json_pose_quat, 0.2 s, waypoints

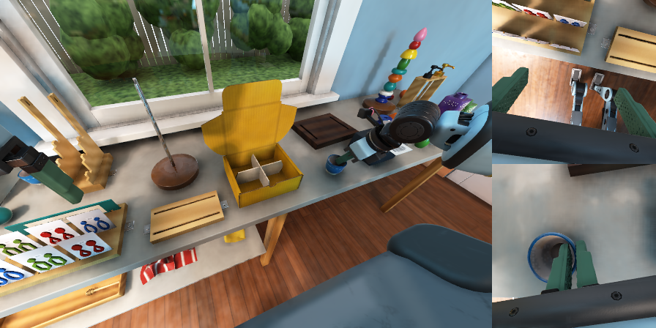R 478 -457 45, 42 8 -90, 17 -99 -1, 8. L 442 228 215, 0 0 -100, 0 -100 0, 110. Base. Head -20 46. Camera 222 -28 423, 66 -24 -72, -34 -94 0
{"right": {"position": [0.478, -0.457, 0.045], "rotation": [0.021, -0.972, -0.082, -0.219], "gripper": 0.008}, "left": {"position": [0.442, 0.228, 0.215], "rotation": [0.000, 1.000, 0.001, 0.000], "gripper": 0.110}, "base": [0.000, 0.000, 0.000], "head": [-0.351, 0.799]}

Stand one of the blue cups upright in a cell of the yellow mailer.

{"right": {"position": [0.478, -0.458, 0.044], "rotation": [0.021, -0.972, -0.082, -0.218], "gripper": 0.000}, "head": [-0.349, 0.799]}
